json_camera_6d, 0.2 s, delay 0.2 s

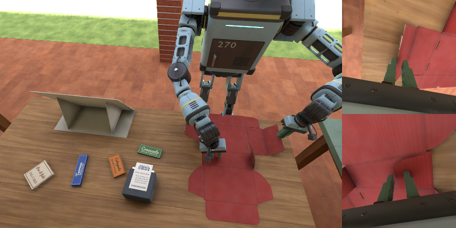R 221 207 904, 32 63 71, -94 12 32, 23. L 551 105 920, -24 58 78, -97 -23 -12, 13. Base. Camera 867, 0 -62 -79
{"right": {"position": [0.221, 0.207, 0.904], "rotation": [-0.116, 0.767, -0.631, -0.941, 0.117, 0.316], "gripper": 0.023}, "left": {"position": [0.551, 0.105, 0.920], "rotation": [-0.106, 0.782, -0.615, -0.966, -0.228, -0.124], "gripper": 0.013}, "base": [0.000, 0.000, 0.000]}

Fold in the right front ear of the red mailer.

{"right": {"position": [0.230, 0.211, 0.916], "rotation": [-0.112, 0.781, -0.614, -0.932, 0.132, 0.337], "gripper": 0.022}, "left": {"position": [0.533, 0.113, 0.931], "rotation": [-0.123, 0.781, -0.612, -0.956, -0.258, -0.138], "gripper": 0.030}, "base": [0.000, 0.000, 0.000]}
